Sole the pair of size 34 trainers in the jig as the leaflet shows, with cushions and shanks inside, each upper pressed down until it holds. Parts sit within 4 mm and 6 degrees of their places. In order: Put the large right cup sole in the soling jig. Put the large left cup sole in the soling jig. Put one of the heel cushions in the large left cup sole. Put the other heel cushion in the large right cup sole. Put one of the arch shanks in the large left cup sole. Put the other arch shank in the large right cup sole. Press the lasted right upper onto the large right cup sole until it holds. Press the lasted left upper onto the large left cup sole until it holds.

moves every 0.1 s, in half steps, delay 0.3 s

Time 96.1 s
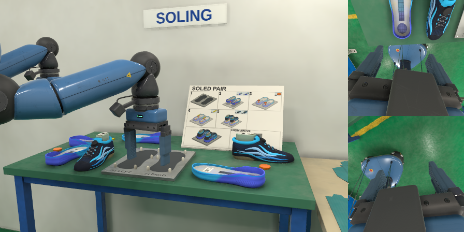C510 R483560428500600500585500448094e416515386 L390542511500600500585500448094e335508458

hold
L500502503500490500500
L501506510500474500500
L502510517499456501500
L503514521499442501500
L504516526500436500500
L504518526501434499500
L504516526503432500500
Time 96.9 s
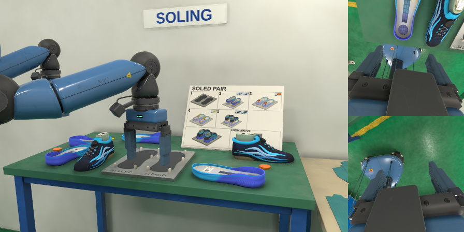C510 R483560428500600500585500448094e416515386 L390544514499600499596500471094e336507460

L503516524503432500500
L503516524501434499500
L504516526501434499500
L504516526500434500500
L501518526500434500500
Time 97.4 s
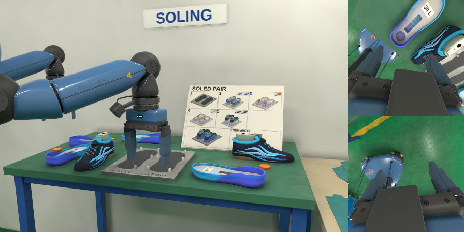C510 R483560428500600500585500448094e416515386 L391549521500600500594500534094e338505463

L503516527501434499500
L504516526501434499500
L503514521500442500500
L501510516500456500500
L501506510501472499500
